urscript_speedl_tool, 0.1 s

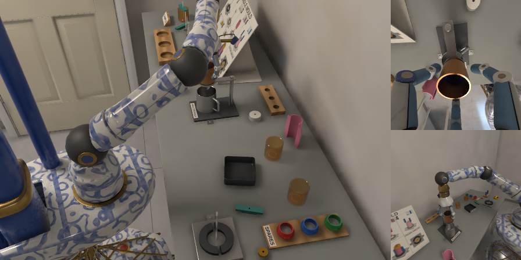R 25 737 1094, 0 100 1, -47 0 -88, 66, tips 0 -41 146, 34 21 146, -36 21 146. Base. Camera 1707, -2 68 73, 100 3 0

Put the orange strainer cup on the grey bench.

speedl(in_tool([0.004, -0.004, -0.005, 0.05, 0.01, 2.00]), a=5)
rq_move(136)
set_thumb([0.000, 0.000, 0.000])
set_index([0.000, 0.000, 0.000])
set_middle([0.000, 0.000, 0.000])
set_base([0.000, 0.000, 0.00])
